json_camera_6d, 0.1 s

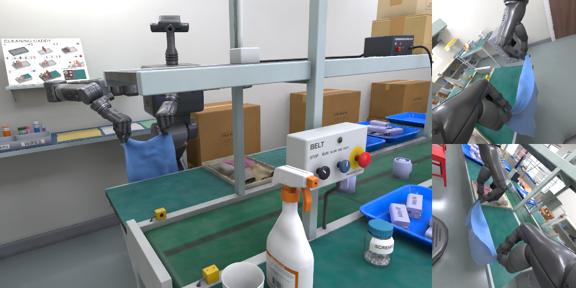R -365 -17 1197, 10 96 26, 97 -3 -26, 0, tips 15 35 123, 23 45 124, 6 42 123, -10 43 56, -22 41 51. L -222 -47 1279, 3 97 22, 28 -22 94, 0, tips 15 -31 124, 22 -43 123, 4 -42 123, -10 -43 56, -22 -42 51. Base. Camera 461, -5 -96 -27
{"right": {"position": [-0.365, -0.017, 1.197], "rotation": [0.238, -0.273, 0.932, 0.966, -0.032, -0.256], "gripper": 0.000, "thumb": [0.015, 0.035, 0.123], "index": [0.023, 0.045, 0.124], "middle": [0.006, 0.042, 0.123], "ring": [-0.010, 0.043, 0.056], "little": [-0.022, 0.041, 0.051]}, "left": {"position": [-0.222, -0.047, 1.279], "rotation": [-0.961, -0.030, 0.276, 0.276, -0.221, 0.935], "gripper": 0.000, "thumb": [0.015, -0.031, 0.124], "index": [0.022, -0.043, 0.123], "middle": [0.004, -0.042, 0.123], "ring": [-0.010, -0.043, 0.056], "little": [-0.022, -0.042, 0.051]}, "base": [0.000, 0.000, 0.000]}

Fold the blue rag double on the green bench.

{"right": {"position": [-0.363, -0.017, 1.197], "rotation": [0.238, -0.274, 0.932, 0.966, -0.032, -0.256], "gripper": 0.000, "thumb": [0.017, 0.048, 0.119], "index": [0.021, 0.039, 0.121], "middle": [0.005, 0.039, 0.121], "ring": [-0.010, 0.043, 0.056], "little": [-0.021, 0.041, 0.051]}, "left": {"position": [-0.220, -0.048, 1.279], "rotation": [-0.961, -0.032, 0.275, 0.276, -0.221, 0.936], "gripper": 0.000, "thumb": [0.016, -0.045, 0.120], "index": [0.021, -0.039, 0.121], "middle": [0.005, -0.039, 0.121], "ring": [-0.010, -0.043, 0.056], "little": [-0.021, -0.042, 0.051]}, "base": [0.000, 0.000, 0.000]}
